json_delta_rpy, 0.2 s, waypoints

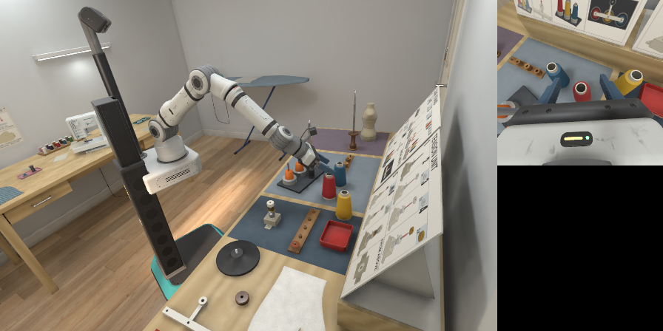R 439 -691 947, 62 -46 -64, -59 -80 0, 75. Base. Camera -280 -1284 1493, 46 75 -48, 80 -58 -15

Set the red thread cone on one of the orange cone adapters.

{"arm": {"position": {"x": 5.2, "y": -2.4, "z": -26.5}, "rotation": {"roll": 0.2, "pitch": 0.3, "yaw": -0.4}}}
